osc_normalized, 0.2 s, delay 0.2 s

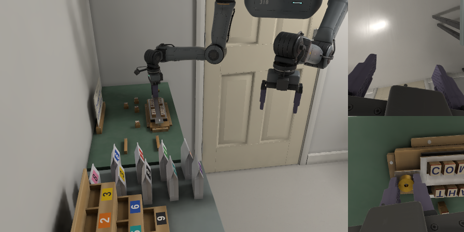R 107 -591 59, 0 0 -100, 85 53 0, 25. L 565 29 291, 0 0 -100, 0 -100 0, 94. Base. Camera 1543 -15 773, -83 -27 -48, -30 95 -2

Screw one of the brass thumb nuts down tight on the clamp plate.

[-0.001, -0.002, 0.000, 0.000, -0.001, -0.709, 0.69, 0.000, 0.000, 0.000, 0.000, 0.000, 0.000, -1.00, 0.000, 0.000, 0.000]
